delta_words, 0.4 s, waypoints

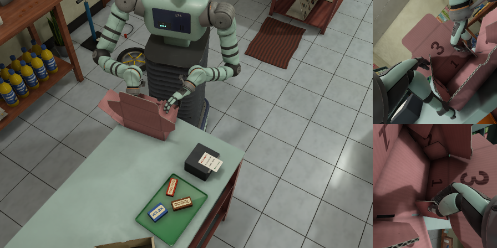R -238 1328 1020, -38 90 -22, 50 0 -87, 0, tips 13 34 104, 17 43 105, 7 44 104. L -47 1292 1041, -33 84 -42, 50 54 68, 81, tips 13 21 97, 18 -106 91, 4 -101 99. Base. Camera 2180, 1 80 59, 100 -2 0

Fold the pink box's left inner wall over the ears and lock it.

R left 1 down 4 tipaway 0t508532481i499476485m497491495 L left 16 down 2 near 4 tipnear 2 ccw 3 tipleft 1t500496501i500499501m500501501 B500500500
